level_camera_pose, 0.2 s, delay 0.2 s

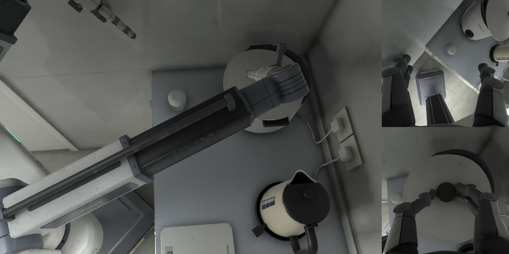R 210 720 462, 7 80 60, 99 0 -11, 35, tips 0 -25 144, 12 27 146, -12 27 146. L -206 642 577, 47 88 2, 62 -31 -72, 126, tips 0 75 145, 12 -74 147, -12 -74 147. Camera 986, -1 92 39, 100 1 0
R552680365507580560599500489035t500500500i500500500m500500500 L448661394547588502562469428126t500500500i500500500m500500500

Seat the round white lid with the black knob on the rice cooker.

R555680368507580559599500489020t500525490i500479494m500479494 L448661394547588502562468428126
